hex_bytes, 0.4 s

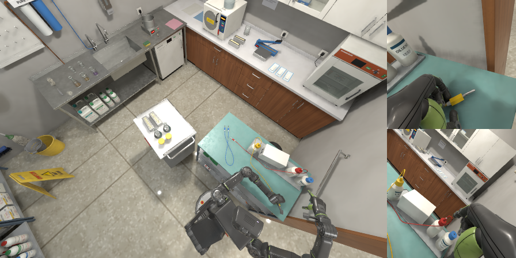R 769 1093 -34, 10 97 23, 40 -25 88, 71, tips 15 -12 123, 15 104 124, 7 43 74, -10 40 66, -21 39 60. L 785 1516 -76, 7 97 -25, -97 1 -23, 12, tips 17 -28 107, 18 -66 107, 6 -44 74, -10 -40 66, -22 -39 60. Base. Camera 1513, 0 91 40, 100 -1 0

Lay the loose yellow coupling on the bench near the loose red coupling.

8037FE7FE8008008004228008008008008008008008008008008008008008008007EB7FC83D800800800E0E800800800800800800800800800800800800800800800800800800
